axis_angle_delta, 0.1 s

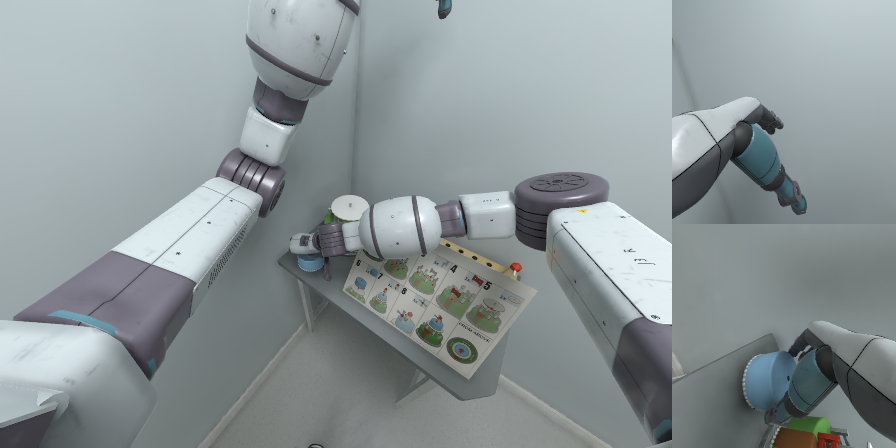R 610 168 35, 47 -6 -88, 14 99 1, 66, tips 22 -1 154, 22 117 156, 9 55 83. L 733 -119 720, 38 -55 -74, -79 22 -57, 119, tips 22 14 152, 30 -130 154, 6 -130 154. Base. Camera 123 11 688, 70 9 -71, 13 -99 0

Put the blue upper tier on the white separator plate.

right position: 0.1 -0.1 3.1; rotation: -0.09 0.99 -0.10 0.1; gripper: 6.3; thumb: 0.0 0.2 0.1; index: 0.0 -0.2 0.0; middle: 0.0 0.0 0.0
left position: 0.0 0.0 -0.1; thumb: 0.0 0.0 0.0; index: 0.0 0.0 0.0; middle: 0.0 0.0 0.0
base: 0.0 0.0 0.0
